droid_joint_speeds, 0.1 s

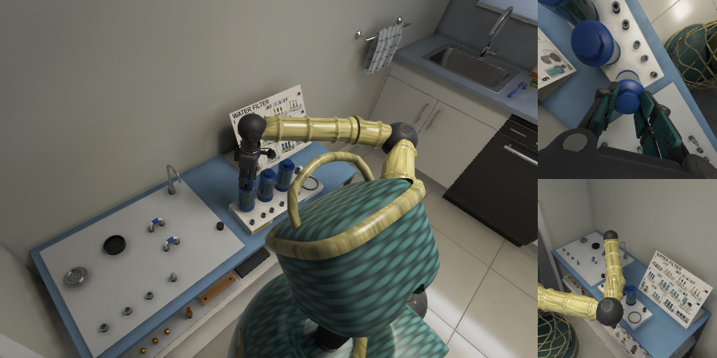R joints 99 48 89 119 98 93 -161, 628 -142 194, 0 -1 -100, -79 61 0, 35. Torso joints 552. Camera -1 203 986, 56 -39 -73, -46 -88 11

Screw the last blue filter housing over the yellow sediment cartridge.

[0.00, 0.00, 0.00, -0.01, 0.00, 0.00, 0.00, 0.81, 0.000]
